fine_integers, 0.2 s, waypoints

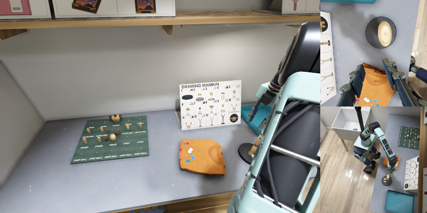R 486 -280 1031, 3 1 -100, -88 -48 -3, 42. Base. Head 3 39. Camera 5 139 1492, 78 4 -63, 5 -100 0
48606,-27969,103054,-26843,15941,-307,4232,0,0,0,498,6797

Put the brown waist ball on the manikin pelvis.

49303,-22577,102906,-27336,14962,-422,4232,-20,-13,0,516,6804
